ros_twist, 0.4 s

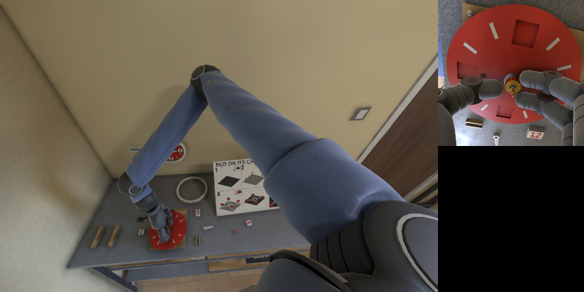R 554 -1 39, -6 -12 -99, 96 -28 -2, 17, tips 0 -21 158, 15 20 159, -15 17 159. Base. Camera 132 -45 840, 67 -38 -63, -49 -87 0

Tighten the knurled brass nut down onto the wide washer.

twist: {linear: {x: -0.002, y: -0.002, z: -0.008}, angular: {x: 0.23, y: -0.06, z: 0.61}}
gripper: {position: 0.019}
thumb: {thumb_x: 0.000, thumb_y: -0.003, thumb_z: 0.001}
index: {index_x: 0.000, index_y: 0.000, index_z: 0.002}
middle: {middle_x: 0.000, middle_y: 0.000, middle_z: 0.000}
cmd_vel: {linear: {x: 0.000, y: 0.000}, angular: {z: 0.000}}
